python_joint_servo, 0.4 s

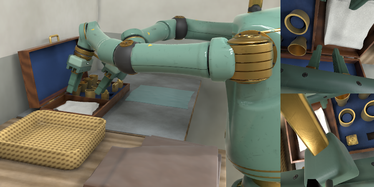R joints 107 9 -97 89 -140 82 -122, 604 54 74, 49 18 -85, 15 -98 -13, 29. L joints 96 1 -70 46 90 -114 -94, 706 78 70, 26 16 -95, -15 98 12, 27. Torso joints 200. Base. Camera 64 1033 411, 35 -89 -29, -92 -38 5
right.servo_j([1.866, 0.153, -1.693, 1.557, -2.442, 1.423, -2.137])
right.gripper.move(0.029)
left.servo_j([1.679, 0.011, -1.224, 0.804, 1.574, -1.983, -1.636])
left.gripper.move(0.027)
torso.move(0.200)
base.move(0.000, 0.000, 0.000)

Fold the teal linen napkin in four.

right.servo_j([1.950, 0.151, -1.697, 1.614, -2.400, 1.511, -2.151])
right.gripper.move(0.033)
left.servo_j([1.695, 0.074, -1.189, 0.958, 1.688, -2.096, -1.499])
left.gripper.move(0.030)
